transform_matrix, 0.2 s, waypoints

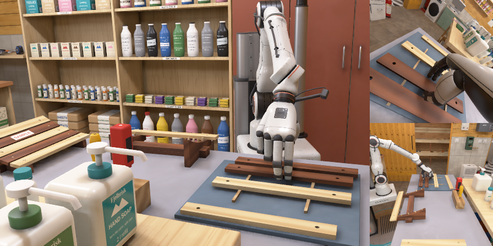R 566 -49 42, -1 0 -100, 92 -38 -1, 48, tips 21 31 176, 34 101 178, 9 101 178, -14 57 94, -30 55 85. Base. Camera 1628 -311 483, -96 -2 -26, -1 100 -4
matrix: 0.381 0.925 -0.006 0.566 0.925 -0.381 0.005 -0.049 0.002 -0.007 -1.000 0.042; gripper: 0.048; thumb: 0.021 0.031 0.176; index: 0.034 0.101 0.178; middle: 0.009 0.101 0.178; ring: -0.014 0.057 0.094; little: -0.030 0.055 0.085
base: 0.000 0.000 0.000

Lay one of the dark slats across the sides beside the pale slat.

matrix: 0.381 0.924 -0.004 0.569 0.924 -0.381 0.005 -0.050 0.003 -0.006 -1.000 0.040; thumb: 0.022 0.032 0.176; index: 0.034 0.100 0.178; ring: -0.014 0.057 0.093; little: -0.031 0.056 0.084
